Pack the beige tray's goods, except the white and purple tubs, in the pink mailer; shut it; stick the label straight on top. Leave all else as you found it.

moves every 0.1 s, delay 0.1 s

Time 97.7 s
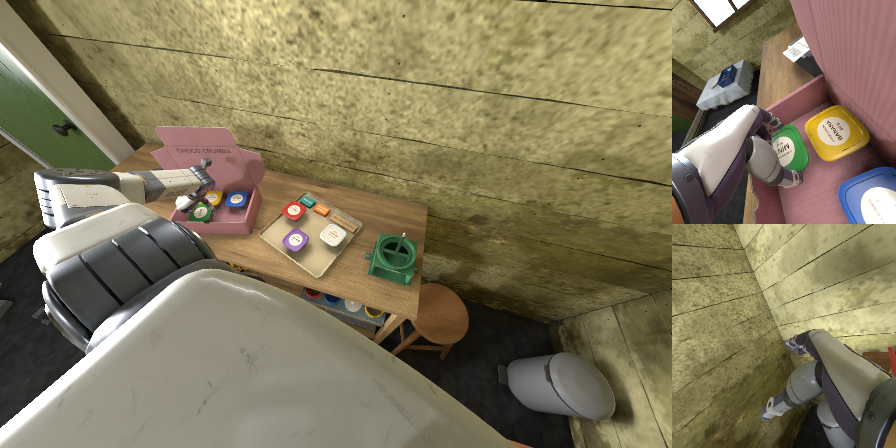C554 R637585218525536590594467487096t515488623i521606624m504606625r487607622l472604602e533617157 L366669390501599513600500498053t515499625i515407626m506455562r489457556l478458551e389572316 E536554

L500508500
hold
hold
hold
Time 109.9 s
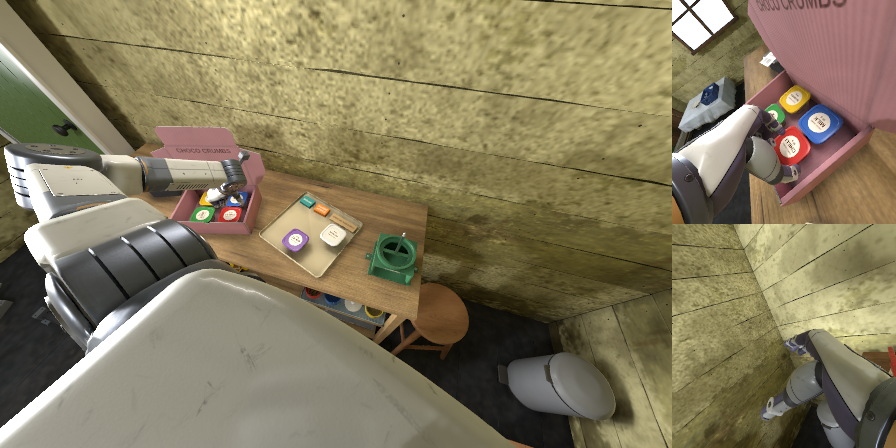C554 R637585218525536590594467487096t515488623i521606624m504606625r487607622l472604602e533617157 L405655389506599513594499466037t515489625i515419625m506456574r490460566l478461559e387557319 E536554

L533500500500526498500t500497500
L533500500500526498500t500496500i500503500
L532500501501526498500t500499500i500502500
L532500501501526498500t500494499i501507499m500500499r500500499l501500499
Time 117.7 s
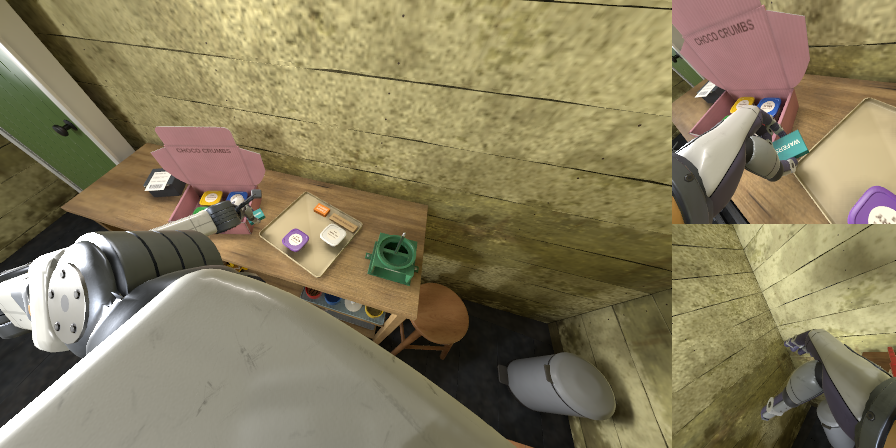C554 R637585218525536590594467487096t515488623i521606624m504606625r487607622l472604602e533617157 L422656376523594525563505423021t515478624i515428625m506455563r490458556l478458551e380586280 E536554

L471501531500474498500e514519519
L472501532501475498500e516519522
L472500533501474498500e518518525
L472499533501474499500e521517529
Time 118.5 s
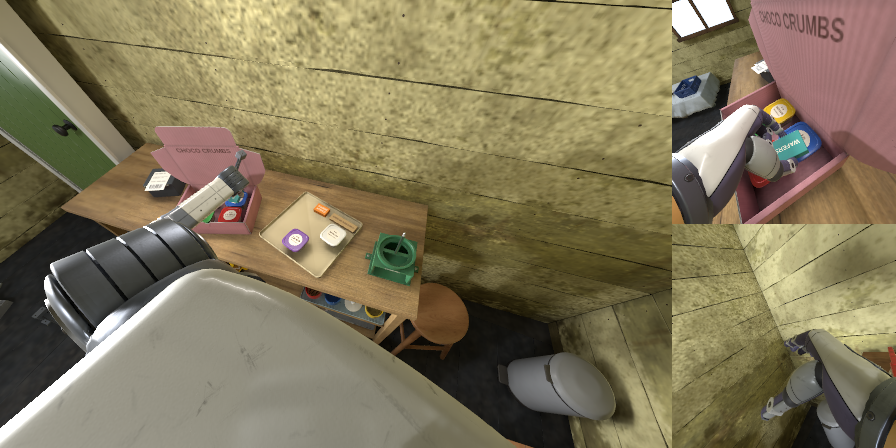C554 R637585218525536590594467487096t515488623i521606624m504606625r487607622l472604602e533617157 L398657403505592538599501485021t515478624i515428625m506455563r490458556l478458551e397600302 E536554

L487515519501487499500
L493519512500493500500
L497519507
L499516503
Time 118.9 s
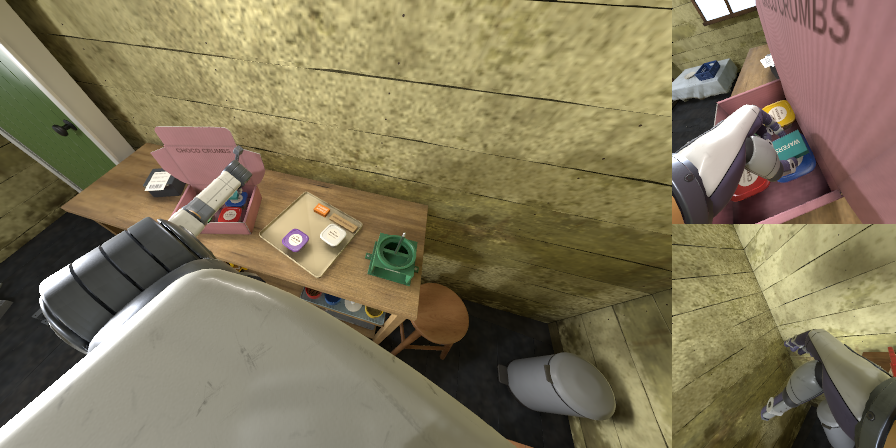C554 R637585218525536590594467487096t515488623i521606624m504606625r487607622l472604602e533617157 L394664409501592539600500498021t515478624i515428625m506455563r490458556l478458551e406603309 E536554

L500510500
L500504500
L500501500
hold
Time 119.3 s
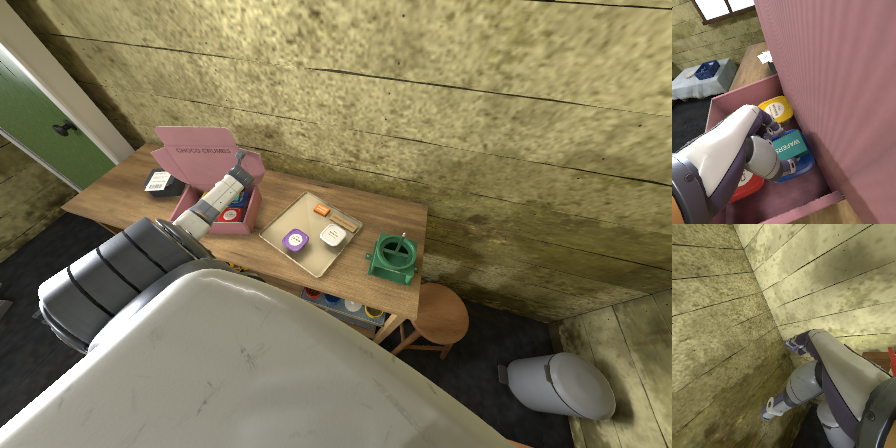C554 R637585218525536590594467487096t515488623i521606624m504606625r487607622l472604602e533617157 L394667409501592539600500498021t515478624i515428625m506455563r490458556l478458551e407604310 E536554

hold
Lt500495499i501505499
Lt500499500i500501500
Lt500502500i500498500
Lt500504500i500496500
Lt500505500i500495500
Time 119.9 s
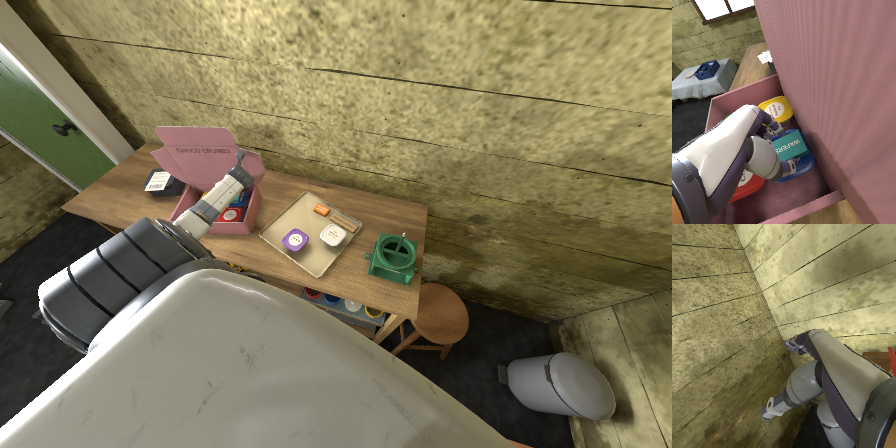C554 R637585218525536590594467487096t515488623i521606624m504606625r487607622l472604602e533617157 L394667409501592539600500498024t515479624i515426625m506455563r490458556l478458551e407604310 E536554

Li500497500m500500501r500500501
Lt500503500m500501505r500502503l500500503
Lm500500506r500502506l501502505
Lm500500506r500501504l500501503
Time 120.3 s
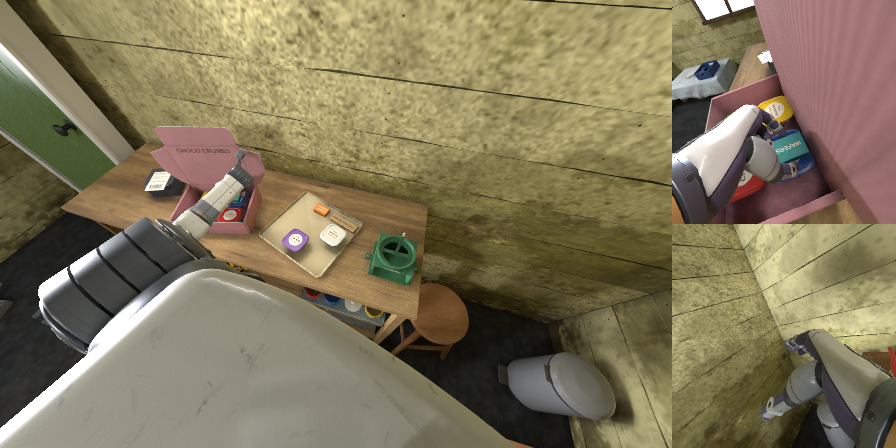C554 R637585218525536590594467487096t515488623i521606624m504606625r487607622l472604602e533617157 L394667409501592539600500497030t515484624i515423625m506455567r490460559l478459554e407604310 E536554

Lm500500505r500500503l501502505
L500499500m500501505r500500502
L500496500
L501490498m500501502r500500502l500500502
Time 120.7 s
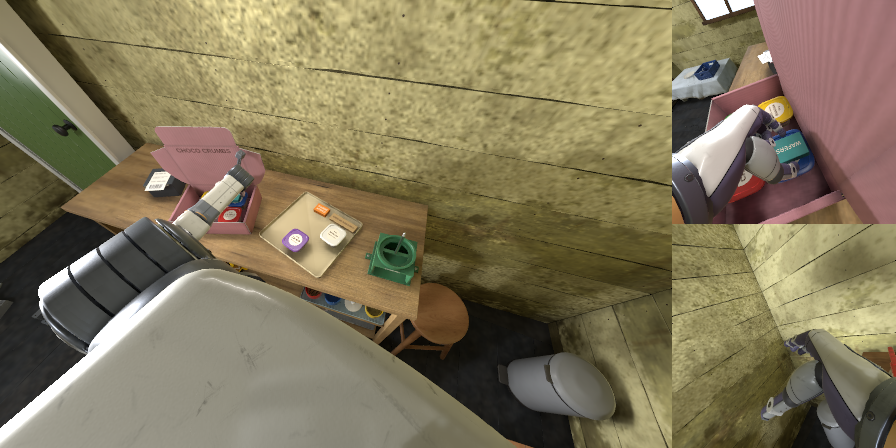C554 R637585218525536590594467487096t515488623i521606624m504606625r487607622l472604602e533617157 L394666409501592539600500497030t515484624i515423625m506456573r490460563l479461558e407604310 E536554

L502481496r500500502e488492495
L504476491500503500500i500499500r500500502
L510476486500509499500r500500502
L518482481501515499500
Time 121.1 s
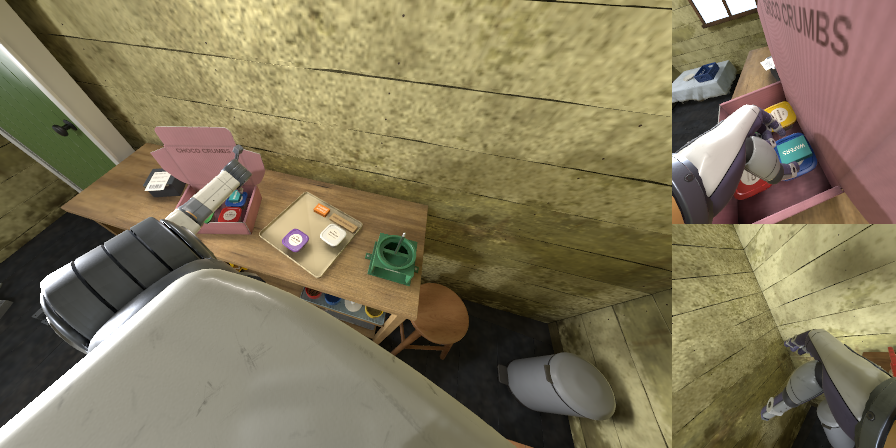C554 R637585218525536590594467487096t515488623i521606624m504606625r487607622l472604602e533617157 L396659406502592539600500494030t515484624i515422625m506457574r490460565l478461560e402601307 E536554

L526490478501520498500
L532497475500524498500e477490470
L533500475501525498500e479488472
L534501475501526498500e481487474
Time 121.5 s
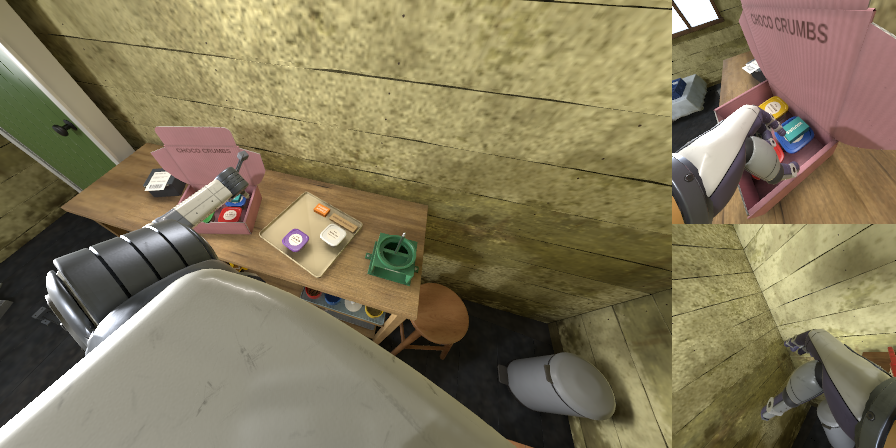C554 R637585218525536590594467487096t515488623i521606624m504606625r487607622l472604602e533617157 L408655397515592537593499464030t515484624i515422625m506457574r490460566l478461560e392598296 E536554

L534501475501526498500e483486478
L534500475501526498500
L534500476501526498500
L534501480500526498500
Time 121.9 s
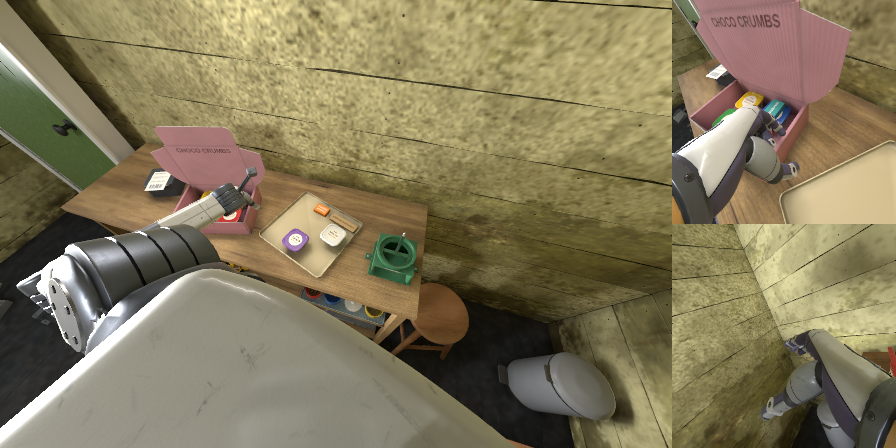C554 R637585218525536590594467487096t515488623i521606624m504606625r487607622l472604602e533617157 L425655385532590528570497429030t515484624i515422625m506457574r490460566l478461560e384590284 E536554

L535502487500526498500e490480505
L537503497501527498500e493478519
L539504507501527498500e498478533
L539505515501526498500e503477544
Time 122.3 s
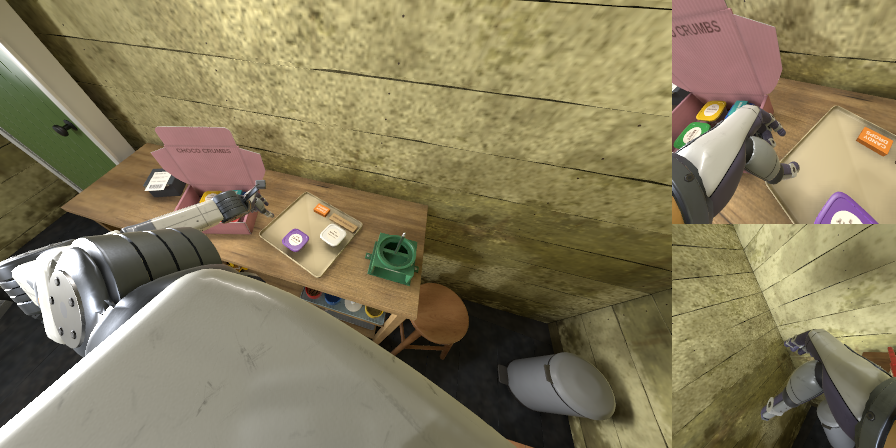C554 R637585218525536590594467487096t515488623i521606624m504606625r487607622l472604602e533617157 L439656381542589516542497409030t515484624i515422625m506457574r490460566l478461560e381584288 E536554

L540505519501526498500e509475552
L537504519500525498500e514477550
L530503516500521499500e516485540
L525502514501517499500e516491532
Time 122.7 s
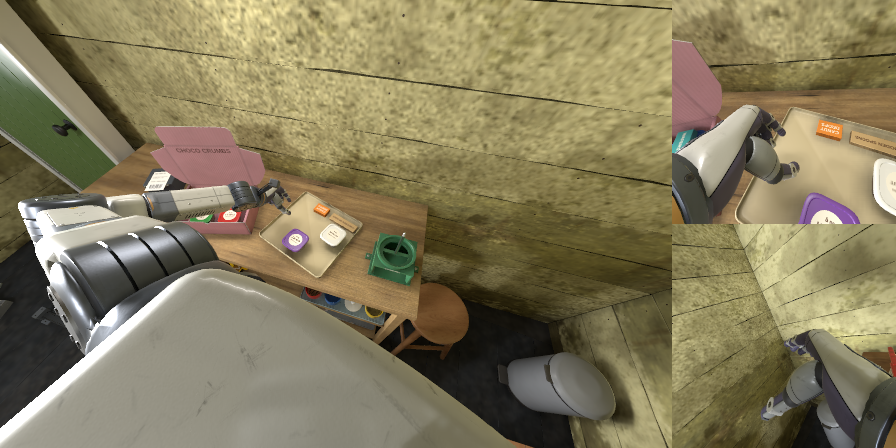C554 R637585218525536590594467487096t515488623i521606624m504606625r487607622l472604602e533617157 L455658387547588500506497400030t515484624i515422625m506457574r490460566l478461560e385575307 E536554

L524502512501516499500e517495528
L521502512500515499500e516498523
L520503512500514499500
L520503511501513499500
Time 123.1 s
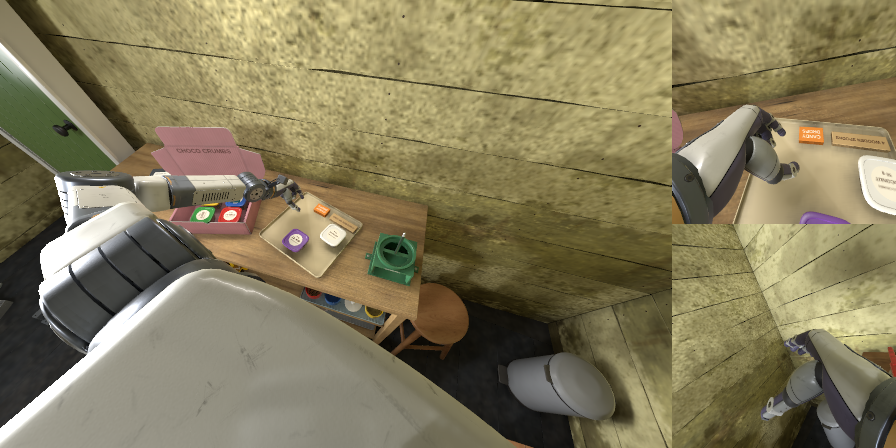C554 R637586218525536590594467487096t515488623i521606624m504606625r487607622l472604602e533617157 L466659393547588489481498402030t515484624i515422625m506457574r490460566l478461560e393574321 E536554

L524503511501515499500
L530505513501519499500e528543503
L534507515501522499500
L530513513501519499500
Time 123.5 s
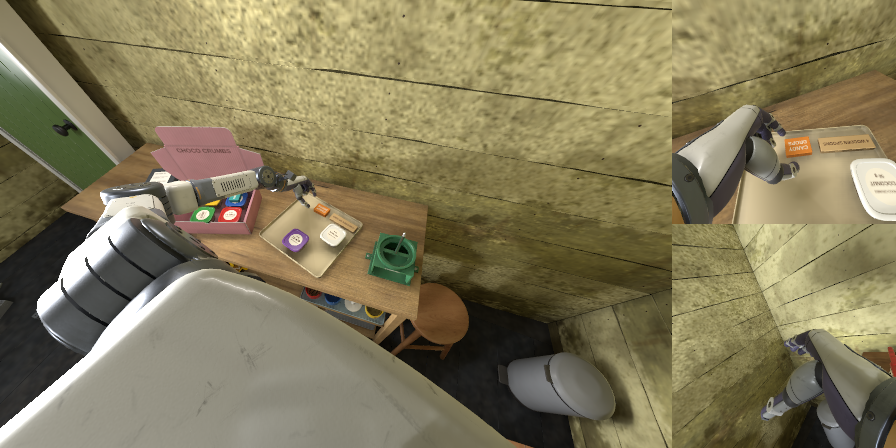C554 R637585218525536590594467487096t515488623i521606624m504606625r487607622l472604602e533617157 L478661398544587478456499410030t515484624i515422625m506457574r490460566l478461560e405589324 E536554

L522517510501514499500
L512522504
L503521502500503500500
L499517500
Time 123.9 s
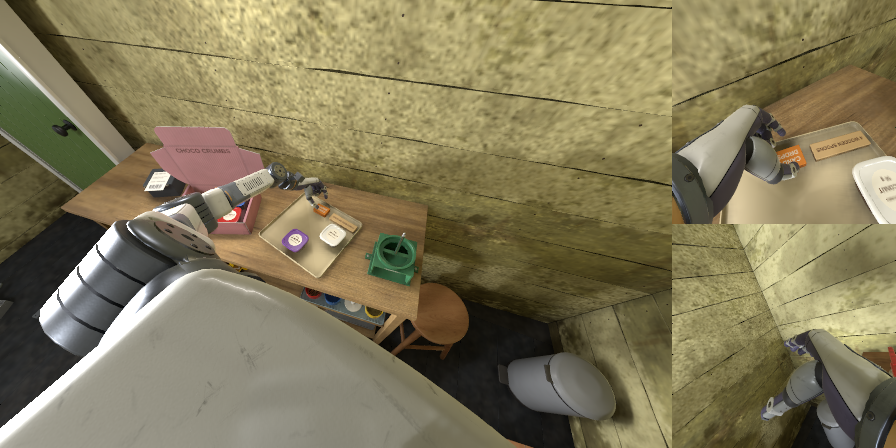C554 R637586218525537590594467487096t515488623i521606624m504606625r487607622l472604602e532617157 L484668400542587473445500416030t515484624i515422625m506457574r490460566l478461560e415596325 E536554

L499510500
hold
hold
hold
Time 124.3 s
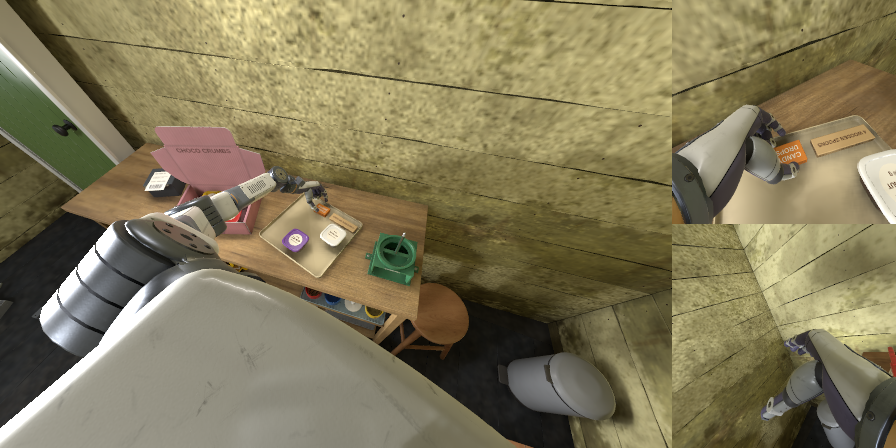C554 R637585218525536590594467487096t515488623i521606624m504606625r487607622l472604602e533617157 L483672400542587472444500417030t515484624i515422625m506457574r490460566l478461560e419599326 E536554

L499503500
L498507500
L499512500
L499515501
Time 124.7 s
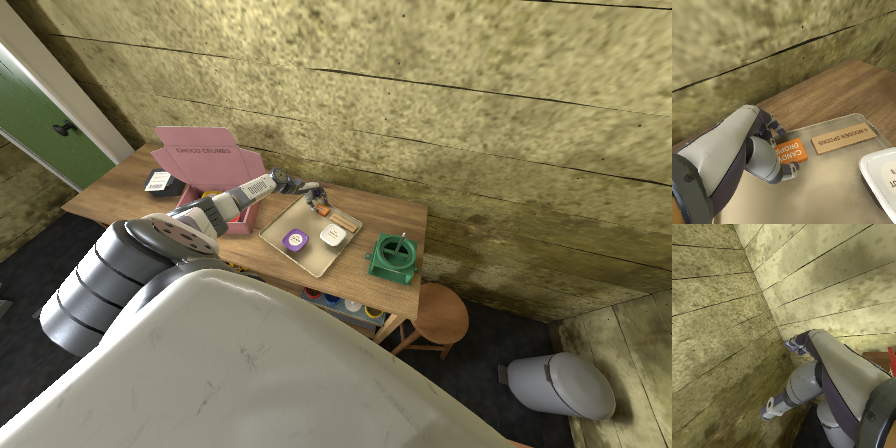C554 R637585218525536590594467487096t515488623i521606624m504606625r487607622l472604602e533617157 L483675401542587472444500417030t515484624i515422625m506457574r490460566l478461560e421600326 E536554

L500515500
L500511500
L500506500
hold
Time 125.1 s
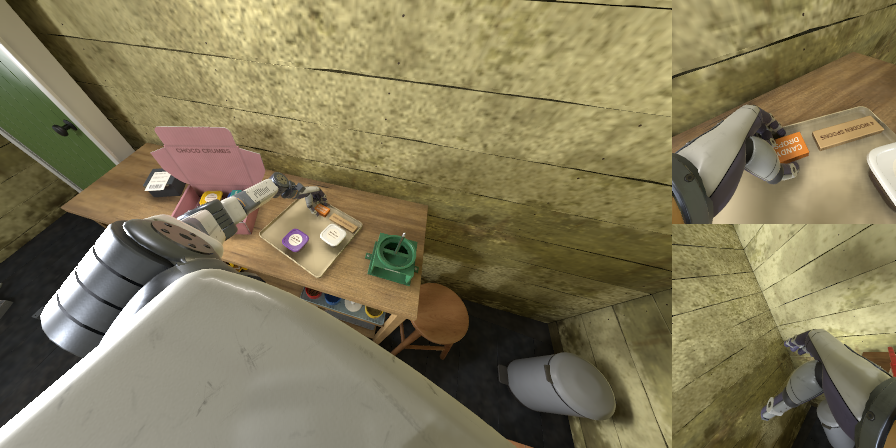C554 R637585218525536590594467487096t515488623i521606624m504606625r487607622l472604602e533617157 L483679401542587472444500417030t515484624i515422625m506457574r490460566l478461560e425603326 E536554

hold
hold
Lt500488500i500512500
hold
Lt500496500i500505500
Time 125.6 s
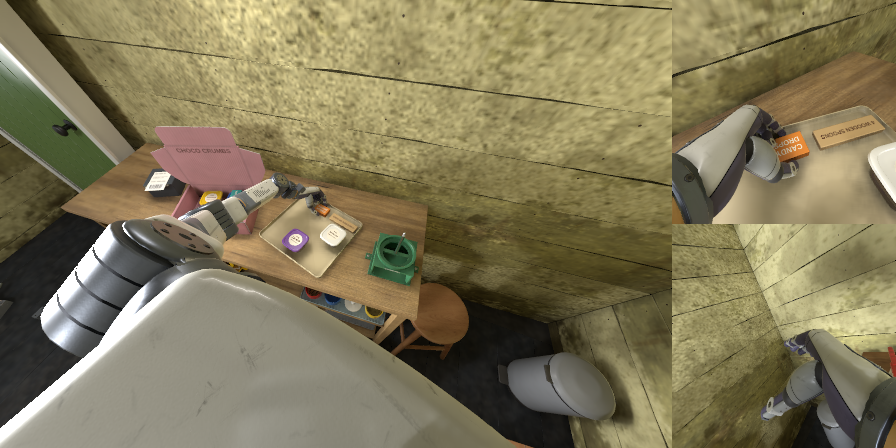C554 R637585218525536590594467487096t515488623i521606624m504606625r487607622l472604602e533617157 L483679401542587472444500417022t515479625i514428626m506457574r490460566l478461560e425603326 E536554

Lt501497499i501503499m500500499r500500499l501500499
Lt501493498i502507498m500500497r500500497l501500497
Lt501492498
Lt501490498i501509498m500500497r500500497
Li500508499m500500497r500500497l501500498
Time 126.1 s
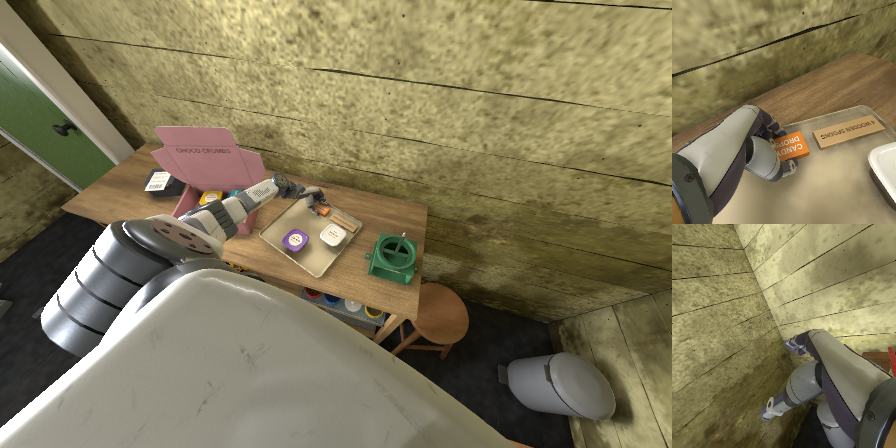C554 R637585218525536590594467487096t515488623i521606624m504606625r487607622l472604602e533617157 L483679401542587472444500417021t515479624i516428625m506457571r490460564l479461557e425603326 E536554

Lm500500497l501500498
Lm500500497r500500497l500500498
Lt500492499m500500497l500500498
L500498500m500500497r500499497l500500498
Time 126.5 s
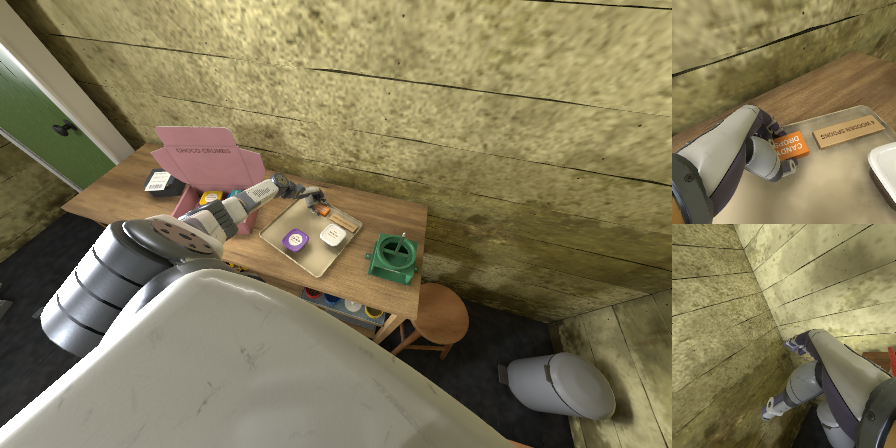C554 R637585218525536590594467487096t515488623i521606624m504606625r487607622l472604602e533617157 L483679401542587472444500417021t515478624i515428625m506457568r490460561l479461555e425603326 E536554

L500495500
L499487500m500499498r500499498l500499498
L500475500
L499464500500499500500e473480501
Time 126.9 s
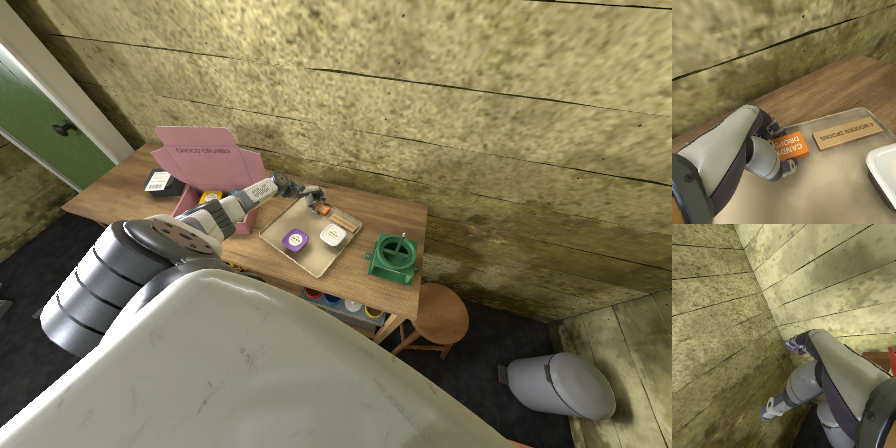C554 R637585218525536590594467487096t515488623i521606624m504606625r487607622l472604602e533617157 L483675401541587472444500417021t515478624i515428625m506456564r490459558l479460552e421600325 E536554

L496458499500497500500m500499499r500499499l500499499e468474501
L490461498500493500500e465472497
L482471497500488500500e464472493
L473484495500482500500r499499499e464469490
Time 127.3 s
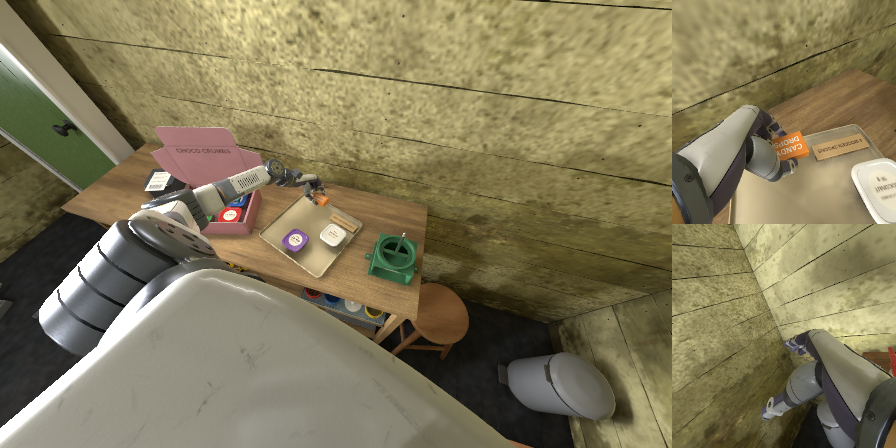C554 R637586218525536590594467487096t515488623i521606624m504606625r487607622l472604602e532617157 L481661401542587475449500414022t515478624i515428625m506455563r490458557l478459551e410592325 E536554

L465493494500477500500e465464490
L465498494500477499500
L471500495500480499500e481473495
L478500496499484499500e486486491
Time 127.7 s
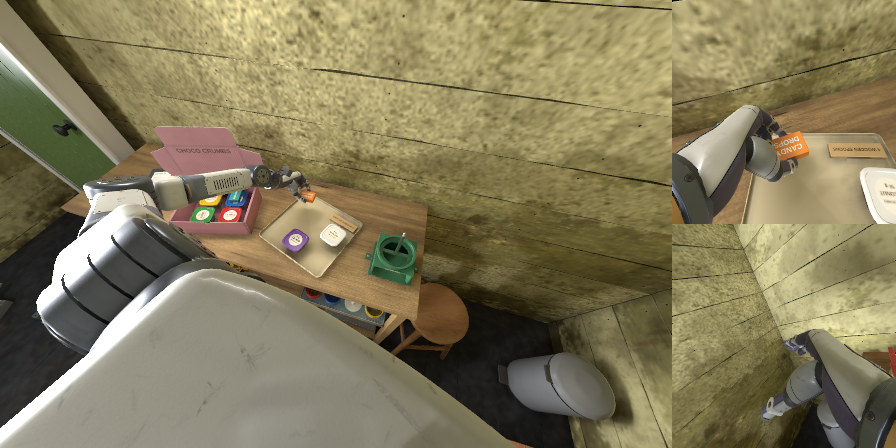C554 R637585218525536590594467487096t515488623i521606624m504606625r487607622l472604602e533617157 L468657399548587489476501403022t515478624i515428625m506455563r490458556l478459551e396577322 E536554

L480500496499485499500e487500484
L475500495500482500500e486510475
L470500495500479500500e486518468
L466500495500476500500e489526461
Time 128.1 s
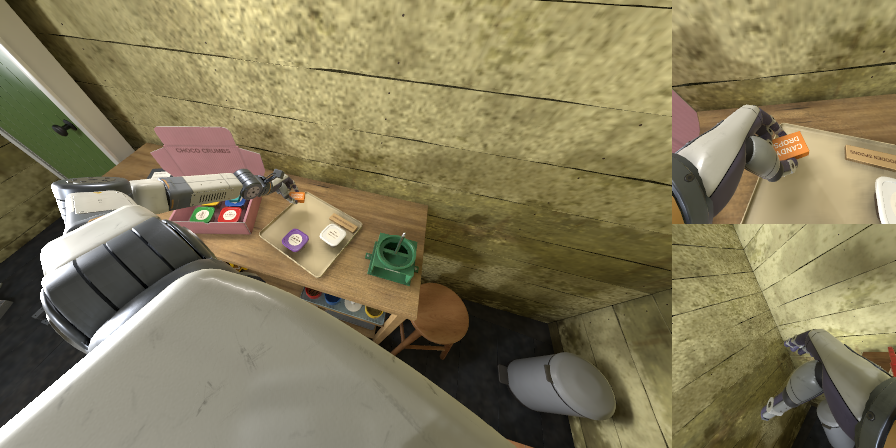C554 R637585218525536590594467487096t515488623i521606624m504606625r487607622l472604602e532617157 L457657397550587502504500400022t515478624i515428625m506455563r490458556l478459551e388578312 E536554

L462500495500474500500e493532457
L461500495501473500500e498533457
L461501494501473500500
L463500494500473500500
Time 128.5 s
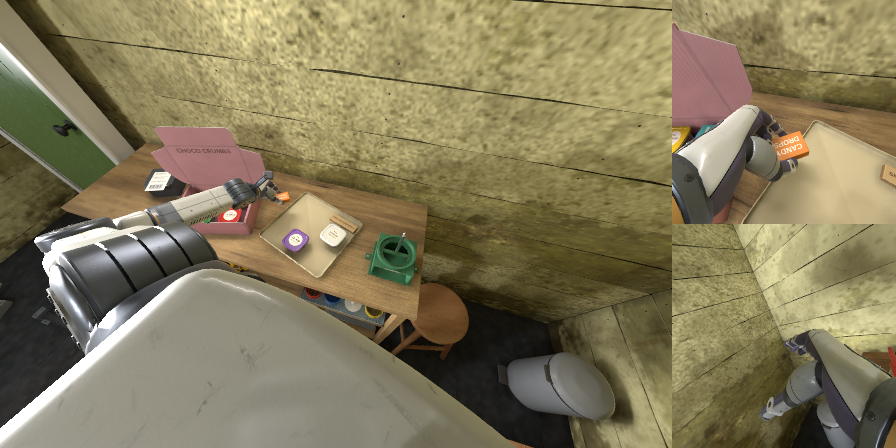C554 R637586218525536590594467487096t515488623i521606624m504606625r487607622l472604602e533617157 L441657395546587521541500409022t515478624i515428625m506455563r490458556l478459551e387591294 E536554

L463500494500473500500
L464500494500473500500
L465501495500474500500e512521483
L465501495500474500500e512518489
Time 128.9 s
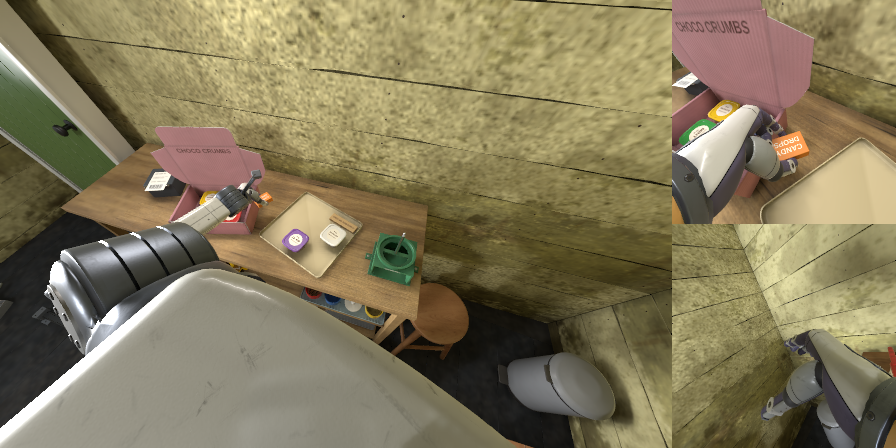C554 R637586218525536590594467487096t515488623i521606624m504606625r487607622l472604602e533617157 L424656393534586537573500431022t515478624i515428625m506455563r490458556l478459551e391601283 E536554

L464501495500473500500e514517492
L465501495500473500500e515516496
L465501496500474500500
L467502497500475500500
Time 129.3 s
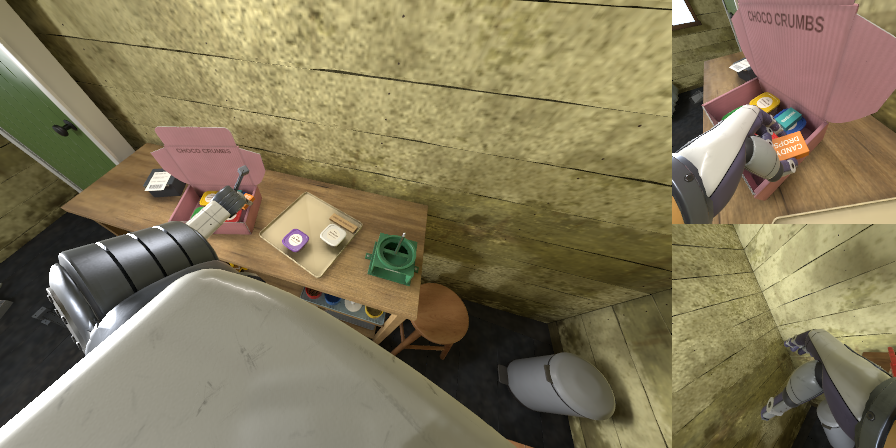C554 R637586218525536590594467487096t515488623i521606624m504606625r487607622l472604602e533617157 L408657391518586547593500464022t515478624i515428625m506455563r490458556l478459551e397608281 E536554

L469504498500477500500
L476509500499482500500
L484516502499488500500e510506511
L492520503500493501500e508505509
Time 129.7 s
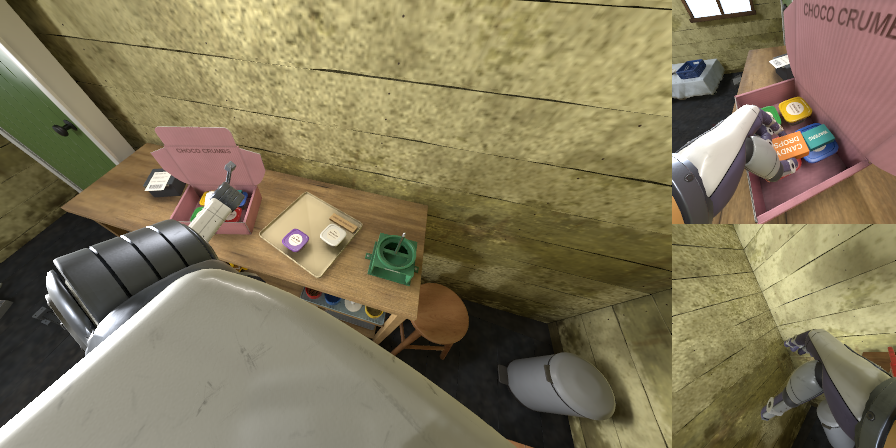C554 R637586218525536590594467487096t515488623i521606624m504606625r487607622l472604602e533617157 L395659391503586550600500494022t515478624i515428625m506455563r490458556l478459551e402612284 E536554

L497520503
L500515502500499500500
L500509501
L500504500
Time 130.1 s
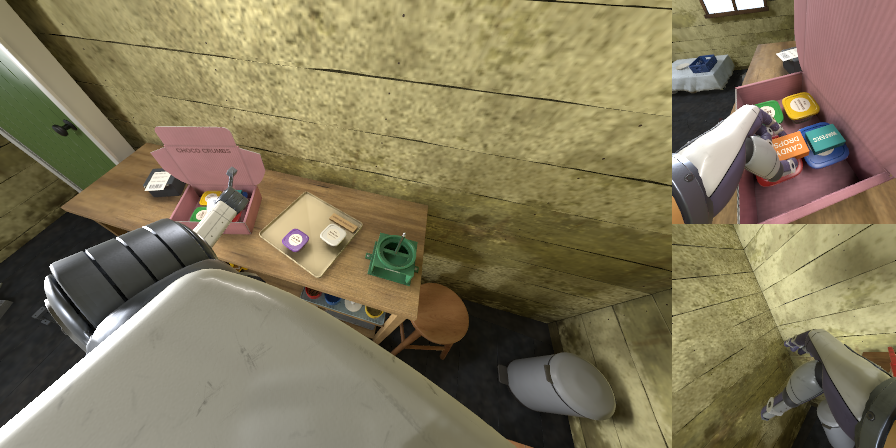C554 R637585218525536590594467487096t515488623i521606624m504606625r487607622l472604602e533617157 L394666392501586550600500498022t515478624i515428625m506455563r490458556l478459551e405613286 E536554

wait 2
Lr500499500
Lt500496499i500504499
Lt500501500i500499500r500501500
Lt500502500i500498500r500501500
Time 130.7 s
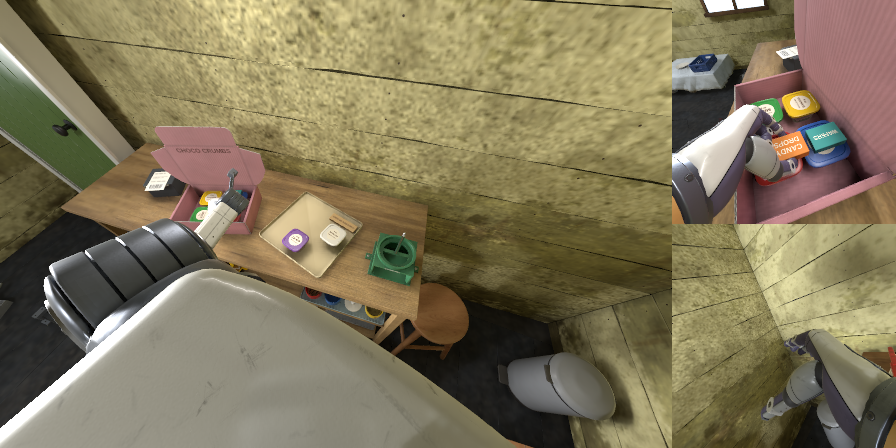C554 R637585218525536590594467487096t515488623i521606624m504606625r487607622l472604602e533617157 L394667392501586550600500498023t515479624i514427625m506455563r490457556l478459551e405613286 E536554

Lt500504500i500496500
Lt500506500i500495500m500501503r500501502l500501501
Lt500504500m500501506r500501504l500501503
Li500498500l501503504
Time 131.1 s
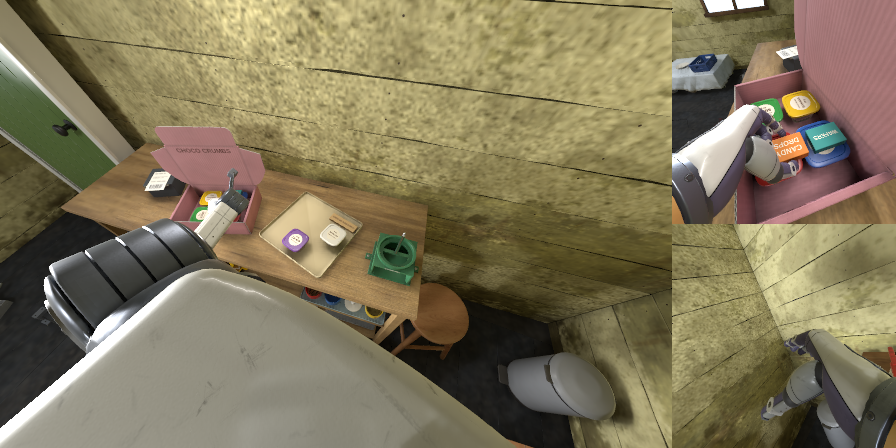C554 R637585218525536590594467487096t515488623i521606624m504606625r487607622l472604602e533617157 L394667392501586550600500498030t515484624i514422625m506456566r490459558l478460552e405613286 E536554

Lm500500506r500501506l501501505
Lm500500505
Li501500500m500501504r500500504l500499503
L500498500r500500502l500500502
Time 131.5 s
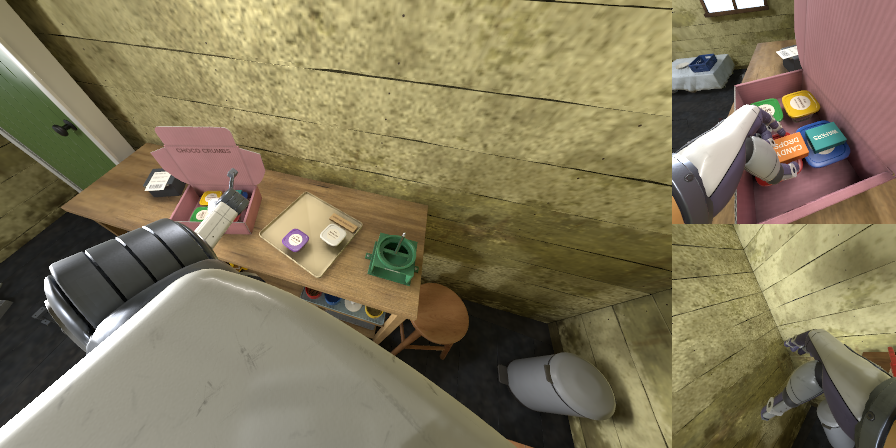C554 R637585218525536590594467487096t515488623i521606624m504606625r487607622l472604602e533617157 L394667392501586550600500498031t515484624i515422625m506456573r490460564l478461557e405613286 E536554

L500495500m500500501r500500502
L501487499500501500500l501500501
L502479496l501500501
L508475494500505500500
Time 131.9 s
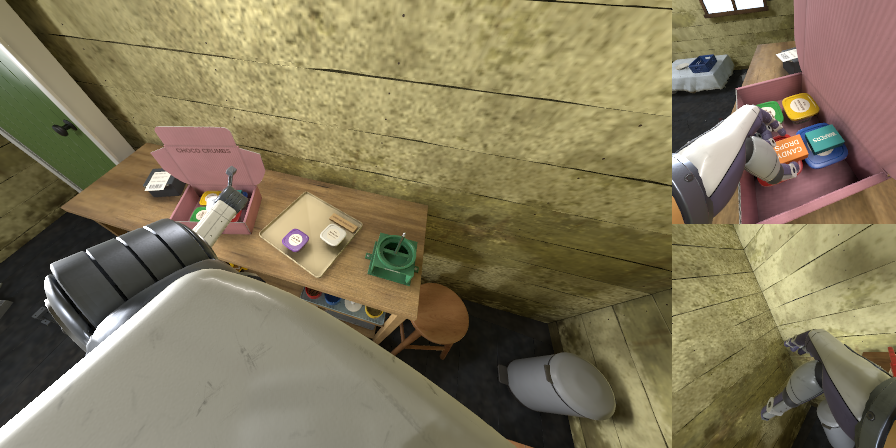C554 R637585218525536590594467487096t515488623i521606624m504606625r487607622l472604602e533617157 L394663392501586550600500498031t515485624i515422625m506456574r490460566l479461559e404613285 E536554

L518477493500511500500e486490488
L528486494500517500500e485489488
L538495496500522500500e487491489
L544501498500525500500e489492491
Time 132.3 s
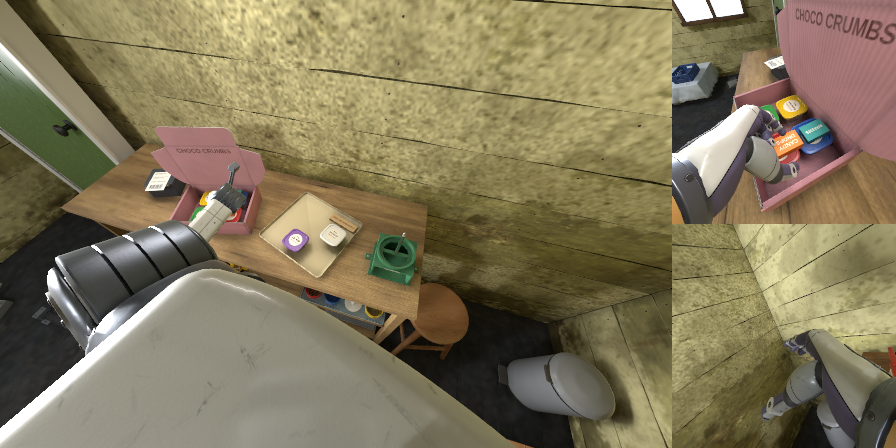C554 R637586218525536590594467487096t515488623i521606624m504606625r487607622l472604602e533617157 L406656389512586549597500475031t515485624i515422625m506456574r490460566l479461559e398609280 E536554

L545502498500527500500e489490495
L545503498500527500500e489488499
L546503498500527499500e489488504
L546502499500527499500e489487509
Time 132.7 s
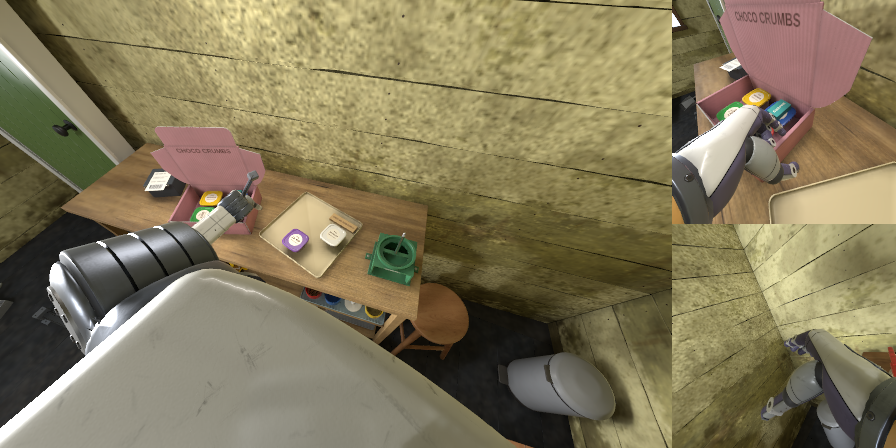C554 R637586218525536590594467487096t515488623i521606624m504606625r487607622l472604602e532617157 L423657388527587542583501444031t515485624i515422625m506456574r490460566l479461559e395606279 E536554

L546502499500527500500e490486513
L546503499500527500500e491484518
L546503499500527500500e492483523
L545502500500527500500
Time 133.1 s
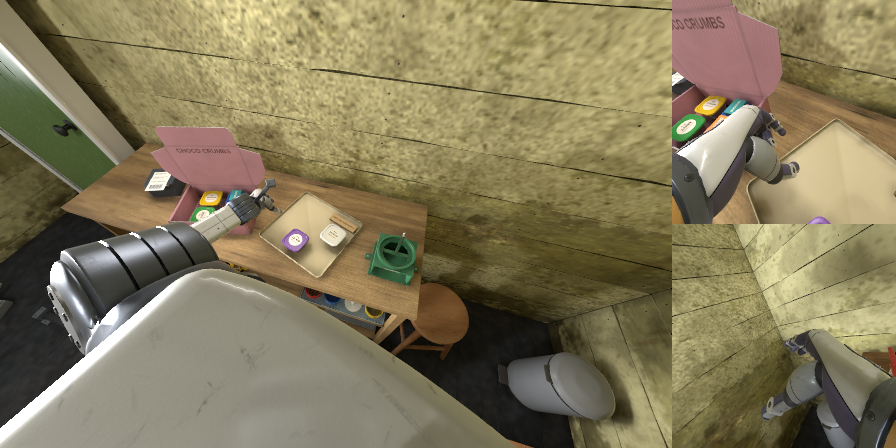C554 R637586218525536590594467487096t515488623i521606624m504606625r487607622l472604602e533617157 L446658386543587526551501414031t515485624i515422625m506456574r490460566l479461559e390598287 E536554

L546502500500527499500
L547502500499527499500
L548502500499527500500
L547502500500526500500
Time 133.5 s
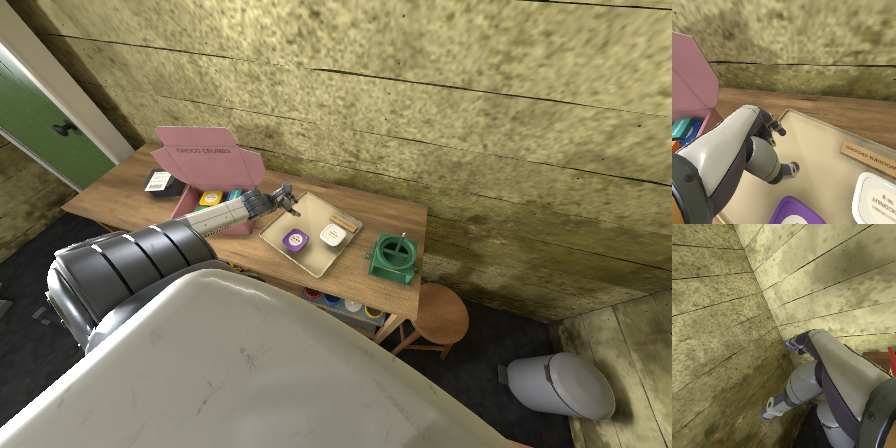C554 R637585218525536590594467487096t515488623i521606624m504606625r487607622l472604602e533617157 L466659385549587506513500401031t515485624i515422625m506456574r490460566l479461559e390591302 E536554

L547503500500527500500
L546502500500527500500
L544501501500526500500e523488539
L544502501500525500500e527495534
